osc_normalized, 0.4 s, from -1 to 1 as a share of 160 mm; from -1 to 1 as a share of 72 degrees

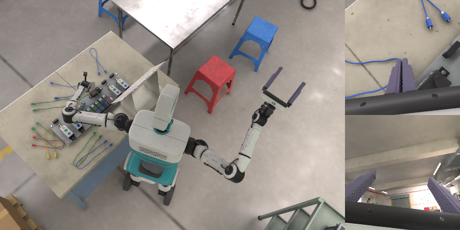R 383 -534 862, 74 -25 62, -13 -96 -23, 128. L 381 675 37, 46 27 -85, 50 -87 -1, 3. Base. Camera -581 -115 1995, 44 5 -90, 31 -94 10

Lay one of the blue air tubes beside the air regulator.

[0.000, 0.000, 0.000, 0.000, 0.000, 0.000, -1.00, 0.055, -0.100, -0.086, -0.010, 0.022, -0.007, 0.94, 0.000, 0.000, 0.000]
